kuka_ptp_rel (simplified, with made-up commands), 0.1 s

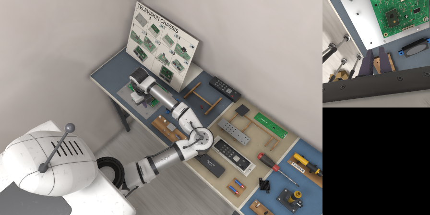R joints 27 91 -80 117 -84 98 11, 604 228 85, 0 0 -100, 99 -16 0, 14. Torso joints 541. Base. Camera 245 -395 1282, 28 41 -87, 70 -71 -10

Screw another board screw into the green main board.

PTP_REL {A1 2.35, A2 0.78, A3 0.26, A4 1.47, A5 1.19, A6 -0.30, A7 -12.47}
SET_torso({t1 -4.9})
